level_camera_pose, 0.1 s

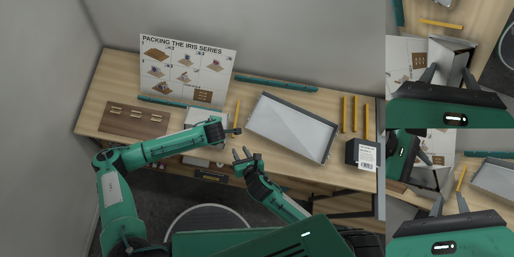R 208 1111 289, -21 57 80, 97 0 25, 34. L 103 1124 387, 7 92 37, -18 38 -91, 68. Base. Camera 1270, 1 94 33, 100 -2 0
R552778322479557580597500525034 L526781347507592537482538409068 B500500500

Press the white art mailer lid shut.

L525784346508589545483546413068
